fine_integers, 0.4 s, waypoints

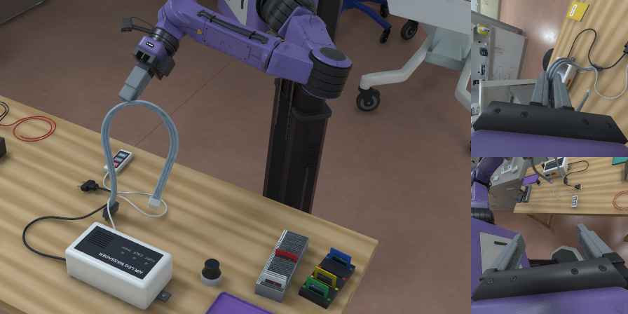R 352 -94 437, 5 79 -61, 87 -33 -36, 94. L 503 432 324, 64 48 -60, -33 -54 -78, 11. Camera 707 1644 1101, -28 -75 -60, -95 30 7
35222,-9445,43717,-20002,-11434,-6229,9400,50298,43216,32447,-21573,7862,-6267,1116

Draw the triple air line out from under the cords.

35241,-9461,43709,-20003,-11432,-6228,9400,50337,43155,32612,-21441,7950,-6376,760
